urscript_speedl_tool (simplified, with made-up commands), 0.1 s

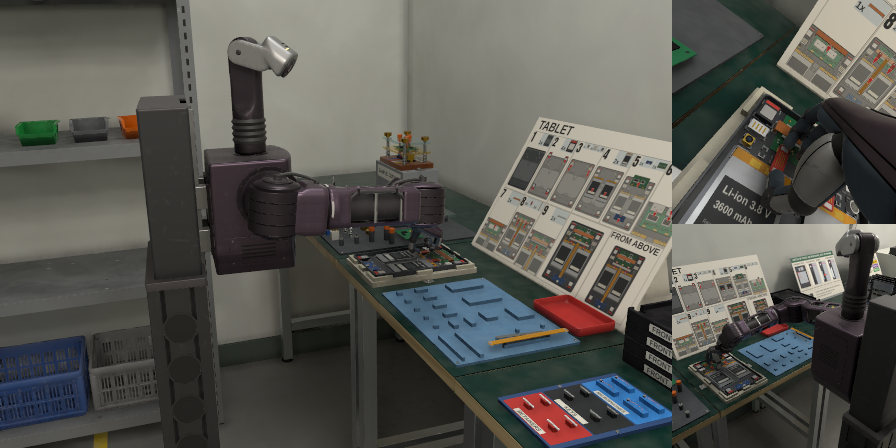R 212 548 1579, -6 99 16, 95 1 30, 15, tips 14 20 91, 15 57 92, 5 37 59, -8 35 52, -18 34 47. Base. Camera 565, -1 28 96, 100 2 0

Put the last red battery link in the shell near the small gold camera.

speedl(in_tool([-0.001, -0.001, 0.006, 0.00, 0.00, 0.00]), a=5)
rq_move(216)
set_thumb([0.000, 0.000, 0.000])
set_index([0.000, 0.000, 0.000])
set_middle([0.000, 0.000, 0.000])
set_ring([0.000, 0.000, 0.000])
set_little([0.000, 0.000, 0.000])
set_base([0.000, 0.000, 0.00])
